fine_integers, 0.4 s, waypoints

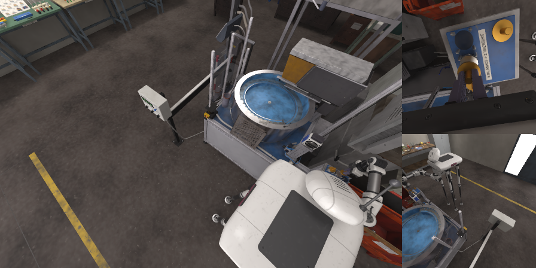R 719 -288 112, -1 0 -100, -100 -4 1, 13. Base. Camera -214 325 1235, 34 33 -88, 68 -73 -1
71902,-28783,11193,22614,-21714,-26,1311,0,0,0

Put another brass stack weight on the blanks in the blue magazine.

71852,-28840,10789,22603,-21727,24,24,-12,-12,-2
